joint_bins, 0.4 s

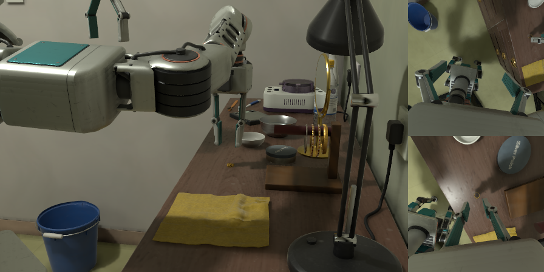R joints 100 52 -74 90 133 -129 53, 630 -383 76, -1 0 -100, 50 -87 -1, 39. L joints 143 -3 -92 73 -94 120 -144, 489 -78 303, 0 0 -100, 0 -100 0, 144. Torso joints 173. Camera -81 -1108 397, 63 72 -30, 75 -66 -1

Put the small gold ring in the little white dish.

126 127 128 126 125 130 126 68 128 128 128 128 128 128 128 255 128
